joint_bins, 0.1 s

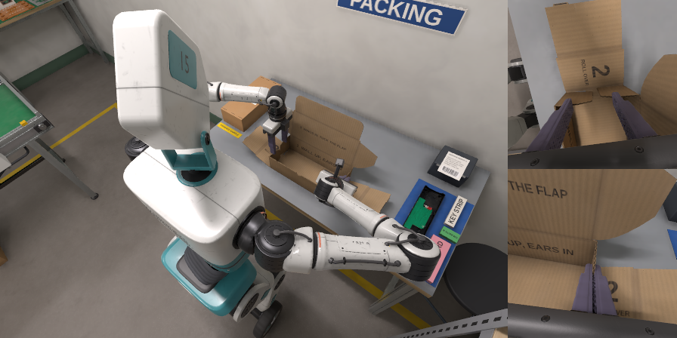R joints 80 58 -109 127 -162 66 -87, 510 -233 55, 73 -1 -69, -1 -100 0, 2. L joints 86 21 -89 87 -94 90 -25, 484 69 92, 0 0 -100, 100 -2 0, 70. Torso joints 332. Base. Camera -111 -385 976, 40 43 -81, 62 -78 -10

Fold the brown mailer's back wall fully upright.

128 128 128 128 128 128 128 44 128 128 128 128 128 128 128 139 128 128 128 128
